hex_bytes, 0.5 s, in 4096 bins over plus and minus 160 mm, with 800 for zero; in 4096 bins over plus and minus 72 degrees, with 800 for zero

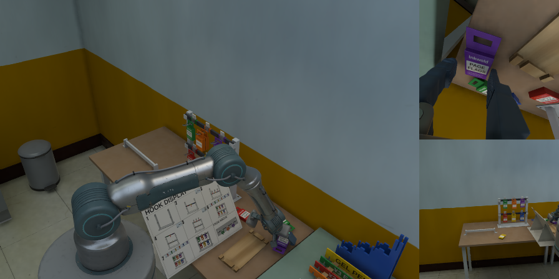R 310 1205 1079, 25 87 43, -86 0 50, 62. Base. Camera 1240, 0 55 84, 100 -1 0

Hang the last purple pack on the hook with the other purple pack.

8237FE87780080080050E800800800
